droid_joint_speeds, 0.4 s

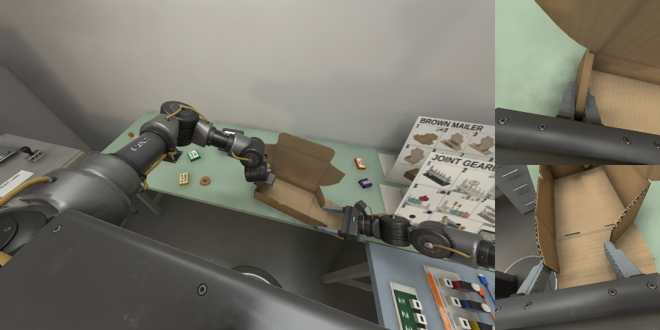R joints 68 55 -117 105 -4 11 -129, 442 -190 27, 16 80 -58, 98 -20 0, 80. L joints 78 15 -110 97 -55 -43 -27, 559 74 27, 51 -10 -86, -20 -98 0, 9. Torso joints 733. Base. Camera 118 22 663, 60 19 -78, 30 -95 0

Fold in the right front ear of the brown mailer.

[0.02, -0.26, 0.06, -0.17, -0.02, -0.04, 0.14, 0.47, -0.01, 0.00, 0.01, -0.01, 0.00, 0.00, -0.01, 1.00, 0.000, 0.000, 0.000, 0.000]
